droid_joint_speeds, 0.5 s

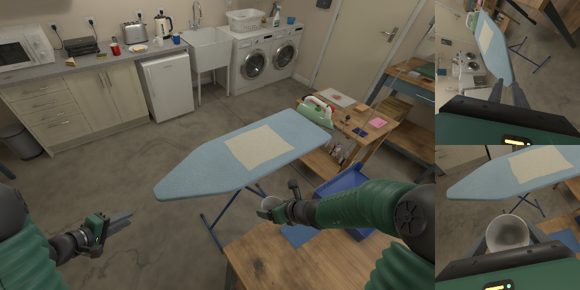R joints 23 24 13 135 110 16 35, 492 -196 157, 50 24 -83, 42 -91 0, 86. L joints 27 32 -22 135 94 61 -71, 442 314 175, 68 -40 -62, -53 31 -79, 24. Torso joints 787. Base. Head 0 45. Camera 115 0 867, 71 0 -71, 0 -100 0

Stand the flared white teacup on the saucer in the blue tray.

[0.00, 0.00, 0.00, 0.00, -0.01, 0.00, 0.00, 0.31, 0.00, 0.00, 0.00, 0.00, 0.00, 0.00, 0.00, 0.78, 0.000, 0.012, -0.008, 0.201, 0.00, 0.00]
